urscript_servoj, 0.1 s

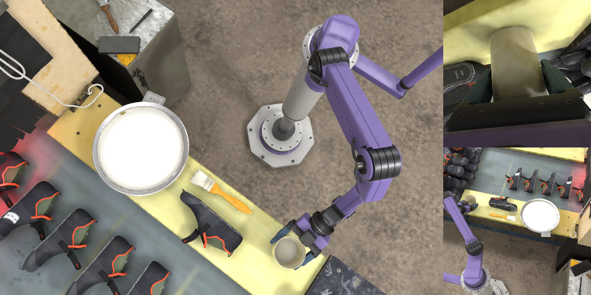R joints -13 -34 61 109 -116 52 170, 542 239 60, 82 -16 -55, 20 98 0, 83. Camera 598 60 1108, -18 -14 -97, -60 80 -1
servoj([-0.2217, -0.5868, 1.0628, 1.9092, -2.0308, 0.9094, 2.9630])
rq_move(29)

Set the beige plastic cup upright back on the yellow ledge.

servoj([-0.2200, -0.5894, 1.0716, 1.9064, -2.0350, 0.9127, 2.9696])
rq_move(0)
